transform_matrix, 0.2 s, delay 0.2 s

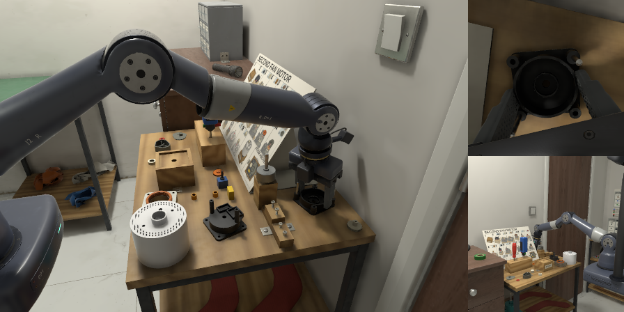R 752 56 25, 15 9 -98, 48 -88 0, 66. Base. Camera 435 -463 468, 20 85 -50, 97 -23 -1
matrix: 0.862 0.483 0.154 0.752 0.476 -0.875 0.086 0.056 0.176 -0.001 -0.984 0.025; gripper: 0.066
base: 0.000 0.000 0.000

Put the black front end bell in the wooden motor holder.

matrix: 0.862 0.483 0.155 0.749 0.475 -0.876 0.086 0.052 0.177 0.000 -0.984 0.096; gripper: 0.055
